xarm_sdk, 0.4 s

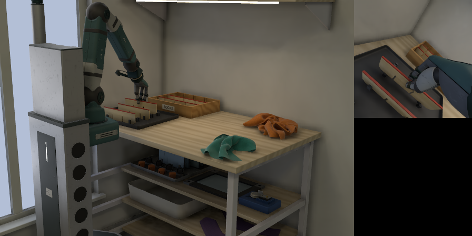R 481 166 78, -4 10 -99, 98 19 -2, 0, tips 15 38 124, 21 53 126, 4 53 125. Base. Camera -1056 -1579 587, 70 67 -25, 70 -72 1
arm.set_servo_cartesian([480.7, 166.0, 77.6, -178.8, -6.0, 100.7])
arm.set_gripper_position(1)
arm.move_thumb(15.4, 37.9, 124.4)
arm.move_index(20.8, 53.1, 125.9)
arm.move_middle(4.5, 52.9, 124.8)
base.move(0.0, 0.0, 0.0)

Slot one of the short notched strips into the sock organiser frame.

arm.set_servo_cartesian([480.5, 165.9, 129.1, -178.7, -6.0, 100.7])
arm.set_gripper_position(0)
arm.move_thumb(15.4, 44.7, 122.4)
arm.move_index(20.2, 46.3, 123.4)
arm.move_middle(4.5, 51.7, 124.3)
